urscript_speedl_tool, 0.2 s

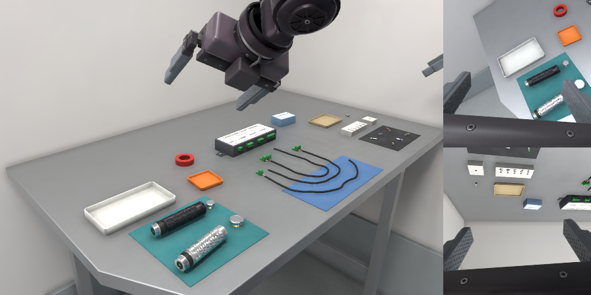R 605 228 1060, -61 67 43, -55 2 -83, 110. L -19 146 530, -50 65 57, 86 42 27, 110. Camera 472, 0 41 91, 100 0 0

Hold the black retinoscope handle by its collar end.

speedl(in_tool([0.000, -0.001, -0.002, 0.00, 0.00, 0.00]), a=5) # right
rq_move(0) # right
speedl(in_tool([0.001, 0.000, -0.002, 0.00, 0.00, 0.00]), a=5) # left
rq_move(7) # left
